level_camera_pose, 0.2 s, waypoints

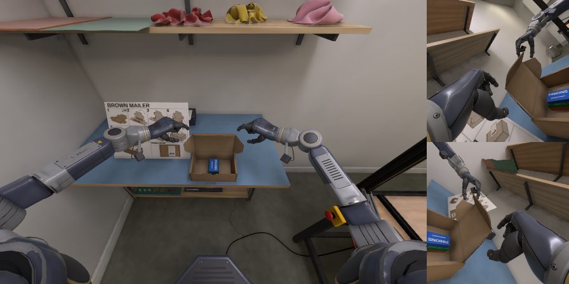R 137 422 461, -52 73 44, -67 -67 33, 37, tips 15 10 124, 15 83 125, 7 43 74, -10 40 66, -21 39 60. L -139 420 466, 53 73 43, -67 67 -30, 38, tips 15 -10 124, 15 -83 125, 6 -44 74, -10 -40 66, -21 -40 59. Base. Head 0 45. Camera 1429, 0 71 70, 100 0 0
R534605365448573544433433533037t500500500i500500500m500500500r500500500l500500500 L465605367553573543433567470038t500500500i500500500m500500500r500500500l500500500 B500500500 E500500

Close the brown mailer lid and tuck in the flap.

R526606365450573548436432536038l501500499 L474606367553572544433568469038t500499500m500500499r500500499 E499500
